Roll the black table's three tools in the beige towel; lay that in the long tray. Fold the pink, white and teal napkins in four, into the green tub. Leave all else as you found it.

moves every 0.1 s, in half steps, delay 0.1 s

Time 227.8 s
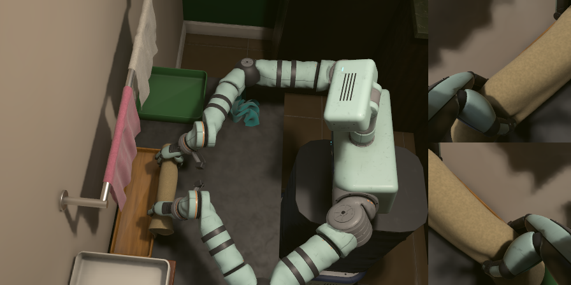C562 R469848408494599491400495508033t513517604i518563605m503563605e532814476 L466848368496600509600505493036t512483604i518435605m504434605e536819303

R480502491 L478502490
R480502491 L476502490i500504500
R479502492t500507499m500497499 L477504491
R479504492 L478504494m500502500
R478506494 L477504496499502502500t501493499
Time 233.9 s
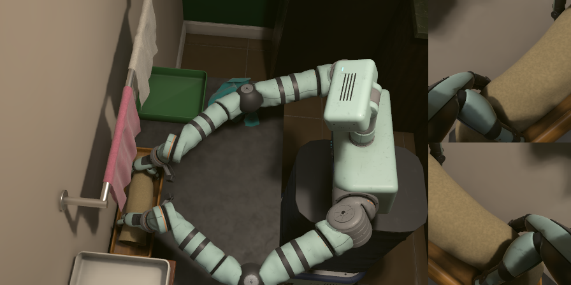C562 R447861404494599492401494509072t512497605i518582606m503582605e532817453 L444861364495599509599506491072t513503604i518418605m503418605e530826314

hold
R505492503t500494499i500506499m500506500 L502492501t500505500i500495500m500495500
R505488503 L503486502t500506500i500496501m500494500
R505482503 L503482502i500496500
R506478501 L503480502
R508478502 L506478501t500502500
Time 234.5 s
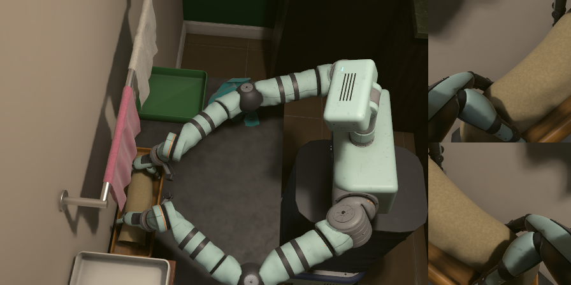C562 R447858404494599492401494509081t512491604i518588605m503587605e532816454 L444859364495599509599506491081t513507604i518413605m503413605e530825314

R508478502 L506476501t500503500
R506478501 L505476503t500501500
R505478503 L503478502
R505478503499500502500 L503478502
R506478501 L503478502499500502500
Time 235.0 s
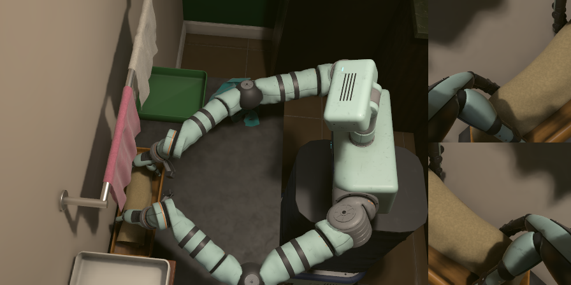C562 R448853404493599492401494509081t512491604i518588605m503588605e532814455 L445854364495599509599506491081t513509604i518414605m503412605e530823314

R505480503501500503500 L504480500
R505482503 L504482500
R505486503 L503486502
R505490503 L503488502
hold
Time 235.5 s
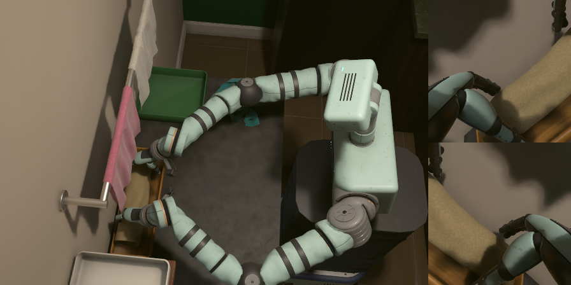C562 R448849404492599492401493509081t512491604i518588605m503588605e531812456 L445850364494599509599506491081t513509604i518414605m503412605e529821314

hold
hold
hold
R511484502501500503500t500509501i500493501m500494500 L508484498500500504500t500494501i500504500m500505500
R519470504500500507500t500514501i500487501m500489500 L516470493500500507500t500489501i500510500m500511500
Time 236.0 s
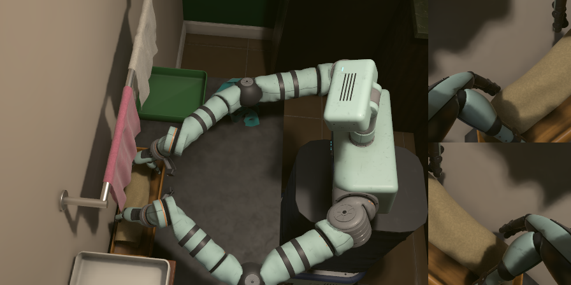C562 R448849404492599492401493509081t512491604i518587605m503587605e531812456 L445849364494599509599507491081t513509604i518414605m503412605e529821314

R527458505499500509500t500514500i500487500m500488500e496488535 L525458489501500510500t500487501m500512500
R534452506500500512500t500510500i500490500m500488500 L531452486502500513500t500490500i500506499m500512500
R538452506502500513500t500503500i500499500m500498500 L535452484502500513500t500493500i500506499m500505500
R541454505503500515500t500502500i500499500m500499500 L539454481501500514500t500498500i500503500m500505500
R546458504504500516500t500503500m500499500 L542458480500500516500t500498500i500503500
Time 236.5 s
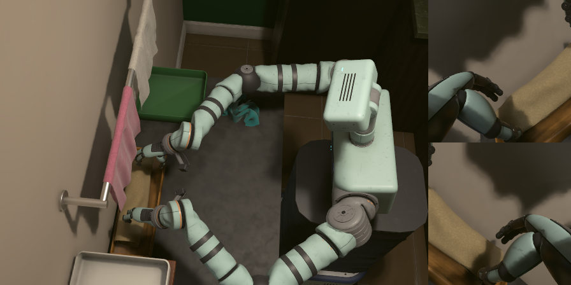C562 R456838405481598493402481509054t512507605i518573606m503574605e531810466 L452838360483598510598518491054t513494605i517427606m503427605e534818305

R549460503504500516500t501508500i500496500m500497500 L544460480499500518500t500498500
R549464503503500518500t501508500i500496500m500497500 L547462479501500519500t500501500
R549468503503502518500t501500500i500499500m500499500 L547466479501500519500t500501500
R546472504504502516500t500496500m500499500 L545472482500500516500t500496500i500503500m500502500
R542476504504500514500 L539478486499500513500t500502500i500499500m500500499
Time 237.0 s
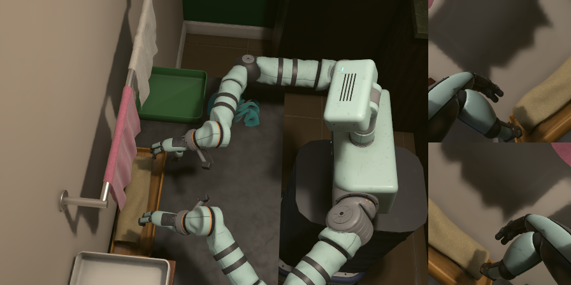C562 R468828406464593497407464509046t513512605i518570606m503571605e531808475 L463828354465593510593536492052t513493605i517429606m503430605e545815292

R533484503504500509500 L530484488498500511500t500498500i500502500m500501500
R522488502501502505500e501492503 L521490492499500506500t500500499i500499500m500499500
R513492501501502503500 L511492497
Rt500499500
hold
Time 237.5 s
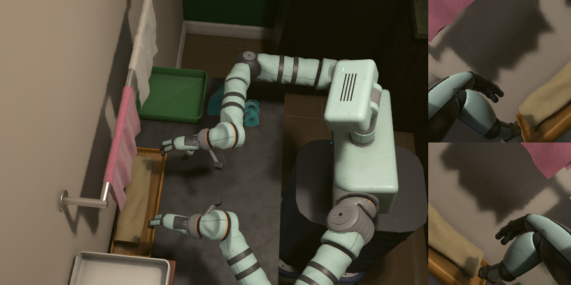C562 R474825406457590499410457509049t513509605i518570606m503571605e532807477 L469826351459591509590542491050t513492604i517429606m503430605e552813287

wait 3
R502498501
hold
hold
R502496501
hold
hold
R503488502500500507500 L504488500500498507500
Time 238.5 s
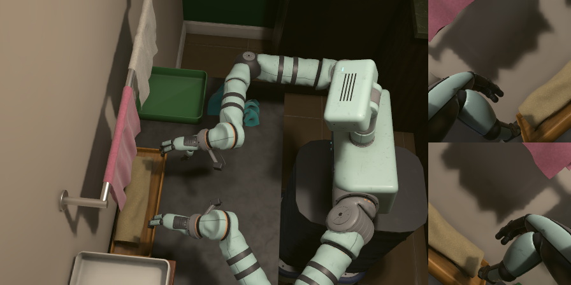C562 R473826406457590499410458509050t513508605i518571606m503571605e531807477 L469826351459591509590542491050t513492604i517429606m503430605e551812287

R504478500501500514500 L504478500500498516500
R505470499503500523500 L505468499500498523500
R504464498503500527500 L507464500500498528500
R504462498503500530500 L505462499499498530500
R505464499503500530500 L505464499501498531500
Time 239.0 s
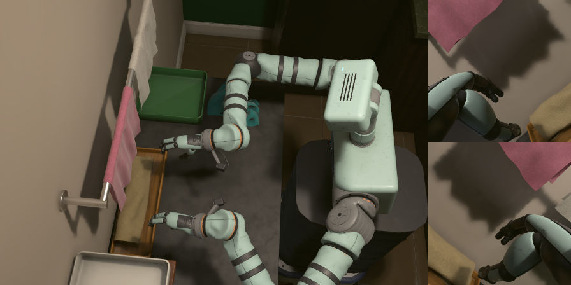C562 R473820405444583500417444508050t513508605i518571606m503571605e531806477 L469820351445583509583556493050t513492604i517429606m503430605e554813285

R505466499502500532500 L504466500501498531500
R503466499502500532500 L504466500501498531500
R504468498503500530500e500490500 L504468500501498531500
R504468498503500530500 L504470500501498531500
R503470499502500529500 L504470500501500531500
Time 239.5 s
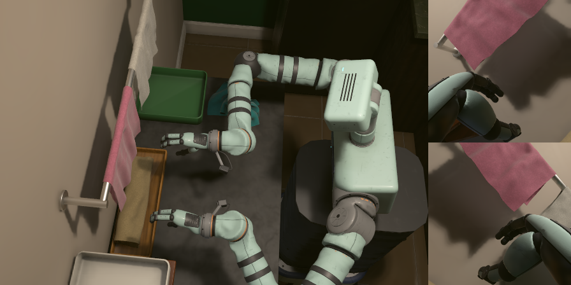C562 R473810404423563502437423506050t513508605i518571606m503571605e531805477 L469810350423564508564577495050t513492604i517429606m503430605e556818284

R503472499502500529500 L503470499501500531500
R503472499502500532500 L502472501502500532500e501532505
R503472499502500532500 L500474500502500532500e499534509
R503474499503500530500 L500474500503500530500e498538511
R503476499503500530500 L500474500503500530500e496540514
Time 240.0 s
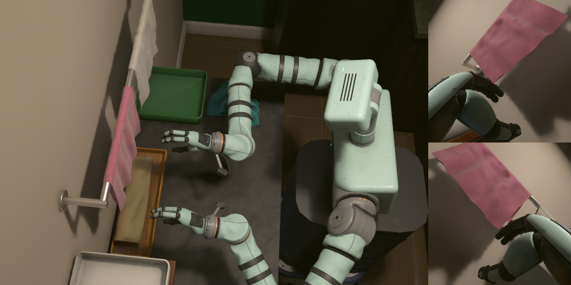C562 R472802404408539503461408504050t513508605i518571606m503571605e531805476 L468802349408539508539592496050t513492604i517429606m503430605e558826284

R503478499503500527500 L499478502503500527500e495536516
R503482499503500523500 L501482503502500524500e495532516
R503486499502500517500 L502486501502500520500e495526513
R504490500500500512500 L502490501502500513500
R503492502500500507500 L501492503
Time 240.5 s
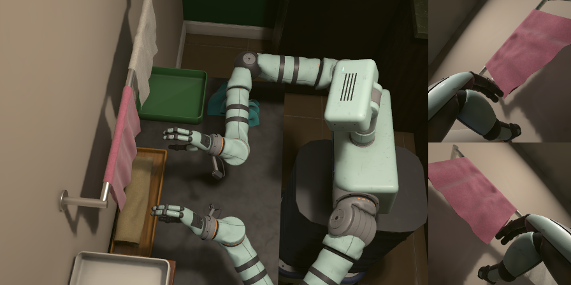C562 R472797403401517504483401501050t513508605i518571606m503571605e531804475 L468797349402517509517599498050t513492604i517429606m503430605e557834287

hold
hold
hold
hold
R499494502500500504500t500503500i500498500m500497500 L499492502500500504500t500496500i500502500m500503500
R496492502499500509500t500505500i500495500m500495500 L497486501501500510500t500495500i500504500m500505500
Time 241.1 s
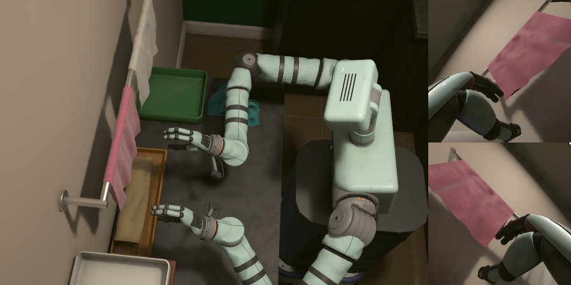C562 R472796403401514504486401501050t513508605i518571606m503571605e531804475 L468796349401515509515599499050t513492604i517429606m503430605e557835288

R494490503500500512500 L495480501501500514500
R492486502503500515500t500504500i500498500m500499500 L494478503502500517500t500499500i501500500m500501500
R490486501502500517500t500501500i500499500m500499500e500490488 L492476502502500517500t500495500i500503500m500501500
R488486500502500517500t500502500i500497500m500498500 L489478503502500517500t500499500i500502500
R487486502502500520500t499500500i500499500m500499500 L489480503501500519500t500497500i500503500m500502500
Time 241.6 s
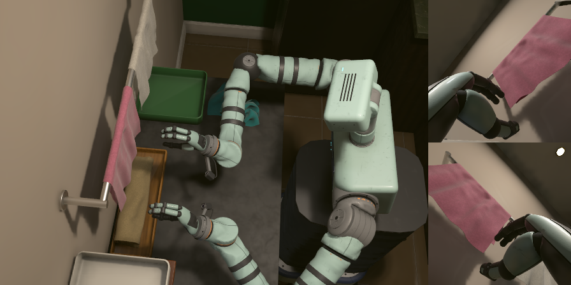C562 R470793403400501504499400500041t513513605i518566606m503567605e531803473 L465791349400502509502600500042t513487604i518432606m503434605e555838291

R487488502502500520500 L488480505502500520500t500502500i500501500m500501500
R485488503501500519500t500499500 L486480504502500520500m500499500
R482490503502500520500 L485482503502500520500m500499500
R483490502502498520500 L483482502501500522500
R481490501502498520500 L482484503501500522500e476502525
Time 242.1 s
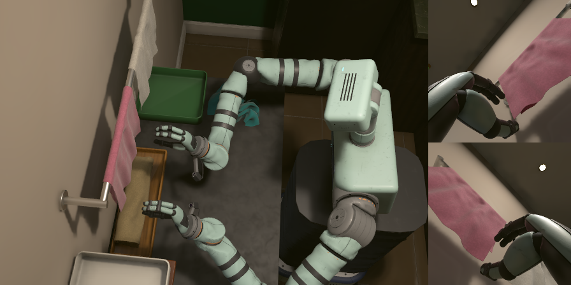C562 R465790403402483505517402498040t513513605i518565606m503566605e531803469 L461786349402483509483599502040t513487604i518435606m503434605e550843298

R478490501502500520500 L482488503502500520500
R478492501501500519500 L480490502503500518500
R478494501502500517500 L480490502502500517500
R480494502503500515500 L481490505502500517500
R480492502502500513500 L481490505501500514500
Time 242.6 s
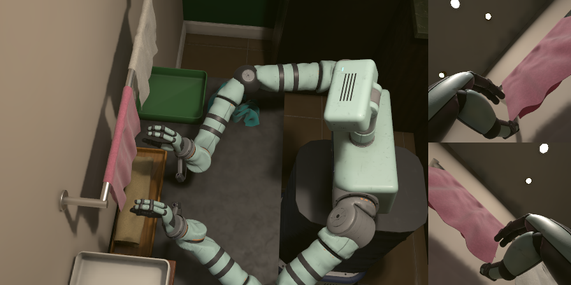C562 R458788402406465504535406497040t513513605i518565606m503566605e531806462 L454783349407465508465594503040t513487604i518435606m503434605e544843304

R479490504501500510500 L482488503501500510500
R481488505 L485486503500500504500
R486484504499500502500 L486484504
R494480503 L492480502
R499480502e502488489 L499480502
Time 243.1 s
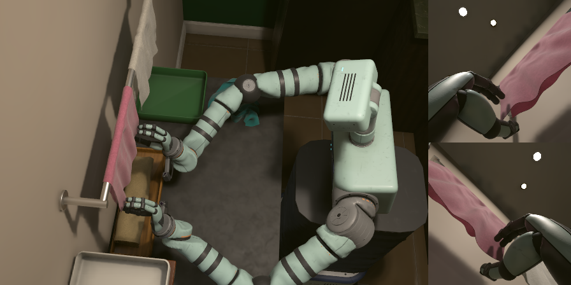C562 R452786402410457503542410496040t513513605i518565606m503566605e531808456 L449781350410458508458591504040t513487604i518435606m503434605e539840309

R502482504 L503482502
R502486504 L503486502
L503490502
R505496503
hold
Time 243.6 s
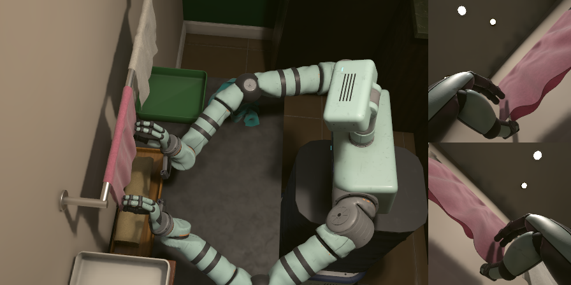C562 R451782403410458503542409496040t513513605i518565606m503566605e531805455 L448777350410458508458591504040t513487604i518435606m503434605e538839309

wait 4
L505494503
hold
L503496502
hold
hold
Rt500505500i500494500m500495500 Lt500495500i500506500m500505500
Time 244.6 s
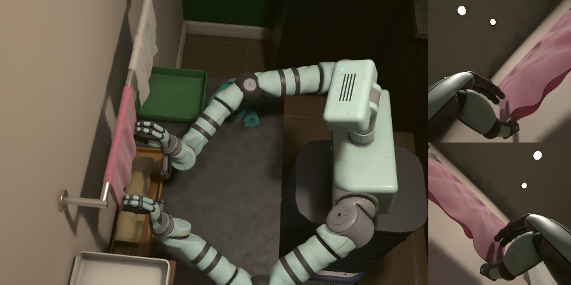C562 R451783403409458503542409496040t513513605i518565606m503566605e531805455 L448777350410458508458591504040t513487604i518435606m503434605e538839309

hold
Rt500505500i500494500m500495500 Li500506500m500505500
Rt500505500i500494500m500495500 Lt500496500i500506500m500505500
Rt500505500i500494500m500495500 Li500506500m500505500
Rt500505500i500494500m500495500 Lt500497500i500507500m500505500
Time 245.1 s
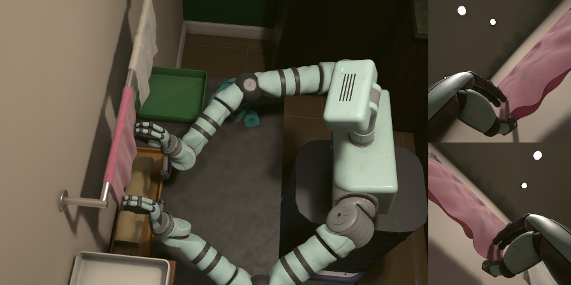C562 R451783403409458503542409496027t513519605i518557606m503559605e531805455 L448777350410458508458591504028t513482604i518443606m503441605e538839309

Rt500505500i500494500m500495500 Lt500496500i500507500m500505500
Rt500505500i500494500m500495500 Li500507500m500505500
Rt500505500i500493500m500495500 Lt500496500i500507499m500505500
Rt500505500i500493500m500494500 Lt499496500i500507499m500505500
Rt500505500i500493500m500494500 Lt499496500i500506500m500505500
